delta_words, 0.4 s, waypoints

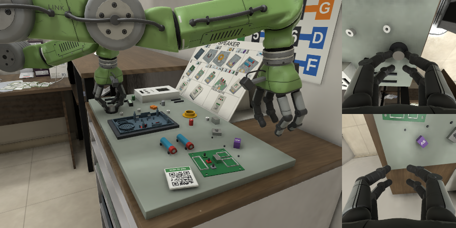R 254 219 503, 19 98 7, -35 0 94, 34, tips 18 -25 147, 18 25 147, -18 25 147, -18 -25 147. L -223 278 806, -10 98 20, -89 0 -45, 22, tips 18 18 147, 18 -21 147, -18 -17 147, -18 16 147. Base. Camera 1184, 0 36 93, 100 -1 0

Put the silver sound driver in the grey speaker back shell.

R right 0 open 1i500500500m500500500r500500500 L down 1 close 1t500501499i500501499m500508500r500492500 B500500500
